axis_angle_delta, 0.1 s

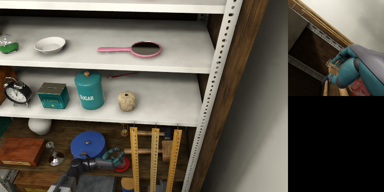R 291 -587 127, 13 -99 6, -99 -14 -2, 30, tips 15 25 122, 24 71 123, 6 70 123, -8 30 75, -18 32 66. Camera -321 -241 1129, 57 -49 -66, -65 -76 0

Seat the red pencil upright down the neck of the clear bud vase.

position: -0.1 0.7 0.0; gripper: 3.0; thumb: 0.0 0.0 0.0; index: 0.0 0.0 0.0; middle: 0.0 0.0 0.0; ring: 0.0 0.0 0.2; little: 0.0 0.0 0.5
